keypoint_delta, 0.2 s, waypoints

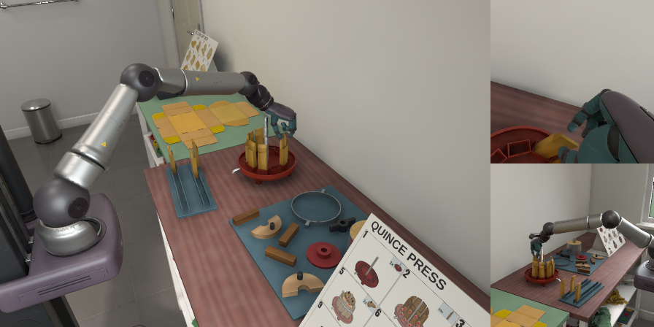R 111 592 1122, 7 100 -1, 100 -7 2, 12, tips 15 28 124, 15 66 125, 7 44 73, -10 41 65, -22 40 58. Base. Camera 736, -3 53 85, 100 5 0

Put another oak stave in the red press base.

R491417500494501499503501499t500500500i500501500m499500501r500500502l500500500 B500501500
